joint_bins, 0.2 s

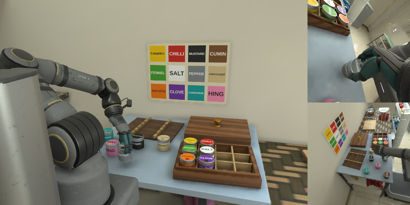R joints -79 56 -77 118 27 79 117, 334 11 73, 0 0 -100, -71 -70 0, 43, tips 13 10 104, 18 66 105, 4 66 105. Torso joints 517. Base. Camera -365 -323 478, 91 29 -30, 29 -95 -3

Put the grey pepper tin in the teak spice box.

132 120 114 126 114 131 116 91 128 128 128 128 128 128 128 128 128 128 128 128 128
